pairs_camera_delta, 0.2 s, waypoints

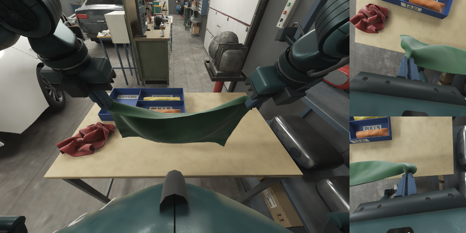R 209 -36 341, -1 36 93, 99 -14 6, 4. L -187 -35 337, 0 51 86, 100 -1 1, 5. Base. Head 0 45. Camera 628, 0 -71 -71

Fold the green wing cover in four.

R: position x=+0 y=-1 z=+1 rotation rx=-0.4 ry=+0.0 rz=+0.2 grip=-1 | L: position x=+0 y=-1 z=+1 rotation rx=-0.2 ry=+0.0 rz=+0.0 grip=-1 | base forward=-25 left=+1 turn_left=+0.2
